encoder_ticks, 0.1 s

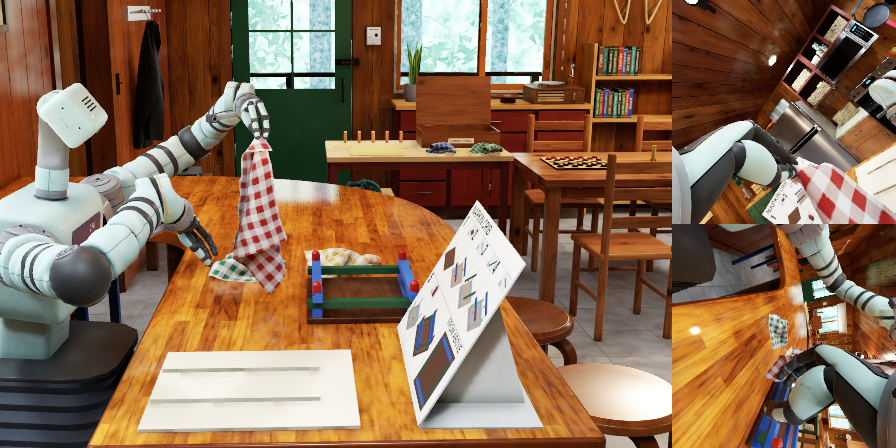R joints 81 76 -43 139 108 -62 3, 397 -81 1149, 50 12 -86, -7 99 10, 30, tips 12 18 104, 18 61 105, 3 61 105. L joints 100 78 -50 106 138 -39 0, 485 70 1369, 28 -65 -71, -29 65 -71, 0, tips 10 -34 104, 18 -41 105, 2 -41 105. Torso joints 259. Base. Camera 695 -1695 1626, -3 97 -24, 100 3 0
2975,2917,1556,3632,3282,1342,2086,30,12,18,104,18,61,105,3,61,105,3185,2931,1477,3258,3618,1602,2052,0,10,-34,104,18,-41,105,2,-41,105,259,0,0,2048

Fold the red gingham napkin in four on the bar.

2960,2912,1574,3625,3314,1349,1993,31,13,18,104,17,60,106,3,61,105,3164,2911,1505,3235,3661,1569,2010,0,16,-61,90,16,-24,96,4,-33,100,259,0,0,2048
